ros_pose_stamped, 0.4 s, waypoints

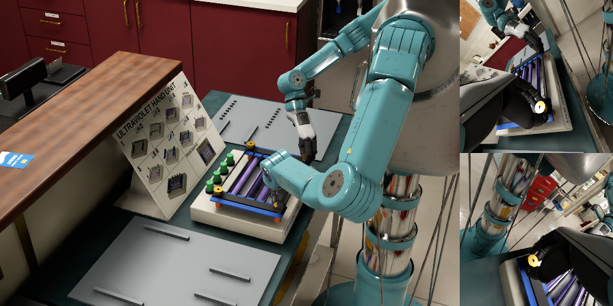R 285 -47 117, 0 0 -100, -60 80 0, 24, tips 14 28 123, 24 67 126, 6 66 124. L 284 207 118, 0 1 -100, -41 91 1, 25, tips 15 -27 124, 24 -67 125, 6 -67 125. Base. Camera -67 1319 1070, 33 -76 -56, -92 -39 -2
right_pose: {position: {x: 0.2853, y: -0.0468, z: 0.1170}, orientation: {x: 0.314, y: -0.949, z: -0.002, w: 0.002}}
right_gripper: {position: 0.0238}
right_thumb: {thumb_x: 0.0142, thumb_y: 0.0278, thumb_z: 0.1233}
right_index: {index_x: 0.0241, index_y: 0.0672, index_z: 0.1256}
right_middle: {middle_x: 0.0061, middle_y: 0.0661, middle_z: 0.1241}
left_pose: {position: {x: 0.2843, y: 0.2068, z: 0.1179}, orientation: {x: -0.211, y: 0.978, z: 0.004, w: 0.000}}
left_gripper: {position: 0.0253}
left_thumb: {thumb_x: 0.0154, thumb_y: -0.0270, thumb_z: 0.1242}
left_index: {index_x: 0.0240, index_y: -0.0674, index_z: 0.1253}
left_middle: {middle_x: 0.0058, middle_y: -0.0672, middle_z: 0.1249}
base: {forward: 0.0000, left: 0.0000, turn_left: 0.000}

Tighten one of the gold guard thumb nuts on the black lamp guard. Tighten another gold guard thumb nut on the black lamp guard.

right_pose: {position: {x: 0.2858, y: -0.0462, z: 0.1162}, orientation: {x: 0.647, y: -0.762, z: -0.002, w: 0.001}}
right_gripper: {position: 0.0239}
right_thumb: {thumb_x: 0.0148, thumb_y: 0.0262, thumb_z: 0.1238}
right_index: {index_x: 0.0236, index_y: 0.0642, index_z: 0.1251}
right_middle: {middle_x: 0.0062, middle_y: 0.0662, middle_z: 0.1246}
left_pose: {position: {x: 0.2844, y: 0.2043, z: 0.1171}, orientation: {x: -0.561, y: 0.828, z: -0.002, w: 0.003}}
left_gripper: {position: 0.0222}
left_thumb: {thumb_x: 0.0154, thumb_y: -0.0289, thumb_z: 0.1242}
left_index: {index_x: 0.0239, index_y: -0.0662, index_z: 0.1253}
left_middle: {middle_x: 0.0068, middle_y: -0.0661, middle_z: 0.1249}
base: {forward: 0.0000, left: 0.0001, turn_left: 0.000}
